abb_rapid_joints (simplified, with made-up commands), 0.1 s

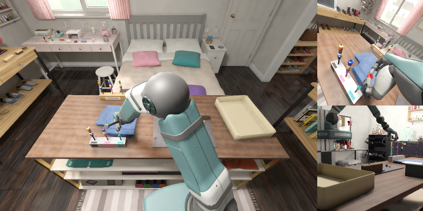R joints -34 31 115 -5 25, 498 337 1017, -7 25 -97, 97 25 0, 5, tips 18 32 106, 18 59 108, 6 45 65. Torso joints 725. Base. Head -8 47. Camera -7 162 1680, 69 -10 -71, -14 -99 0
MoveAbsJ [-33.7,31.3,114.7,-4.6,24.7], v10, fine, tool0;
g_MoveTo 4.8;
Set_thumb [17.6,32.2,106.2];
Set_index [18.4,59.4,108.1];
Set_middle [6.0,44.7,64.8];
Set_torso [725.0];
Set_base [0.0,0.0,0.0];
Set_head [-8.0,46.5];

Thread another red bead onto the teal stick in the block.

MoveAbsJ [-34.1,32.0,114.5,-5.1,25.0], v30, fine, tool0;
g_MoveTo 1.7;
Set_thumb [17.9,33.6,104.8];
Set_index [19.1,54.7,105.7];
Set_middle [6.0,44.6,65.0];
